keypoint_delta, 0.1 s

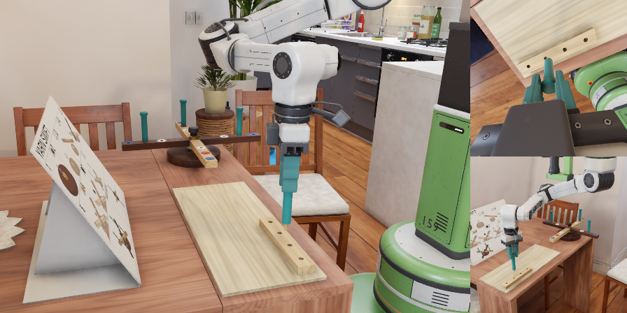R 108 328 816, 0 100 -1, -4 1 100, 22. Base. Camera 485, 1 32 95, 100 -2 0

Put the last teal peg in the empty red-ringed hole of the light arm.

R477496552499500511500500493 B500500500
